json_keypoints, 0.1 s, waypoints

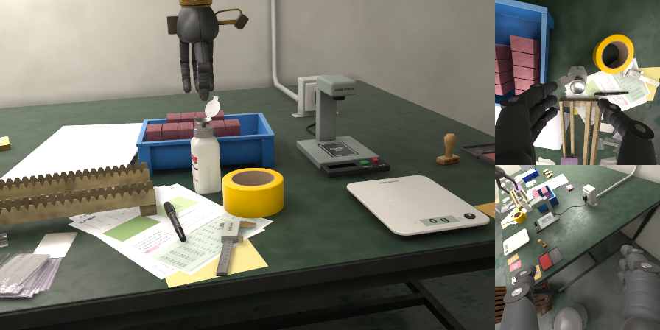R 666 -330 337, 26 71 -65, 86 -47 -17, 126, tips 0 -75 145, 23 74 147, 0 74 147, -23 74 147. L 539 604 209, 0 0 -100, -100 1 0, 63, tips 0 41 145, 23 -39 147, 0 -39 146, -23 -39 147. Camera -424 717 397, 92 -19 -34, -21 -98 -3
{"right": {"points": [634.4, -415.0, 415.7, 602.4, -295.1, 350.0, 728.7, -364.0, 324.8], "thumb": [0.0, -75.3, 145.1], "index": [23.0, 73.6, 146.7], "middle": [0.0, 73.6, 146.7], "ring": [-23.0, 73.6, 146.7]}, "left": {"points": [539.2, 603.5, 328.9, 497.5, 604.1, 209.1, 580.1, 603.4, 208.8], "thumb": [0.0, 41.0, 144.6], "index": [23.0, -39.1, 146.7], "middle": [0.0, -39.3, 146.3], "ring": [-23.0, -39.0, 146.6]}}

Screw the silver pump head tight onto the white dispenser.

{"right": {"points": [634.7, -415.1, 414.9, 602.6, -295.1, 349.3, 728.9, -364.1, 324.1]}, "left": {"points": [539.1, 603.7, 328.9, 499.3, 594.4, 208.9, 579.0, 613.7, 209.0], "thumb": [0.0, 40.5, 144.2], "index": [23.0, -39.4, 146.7], "middle": [0.0, -39.1, 146.1], "ring": [-23.0, -38.3, 146.7]}}
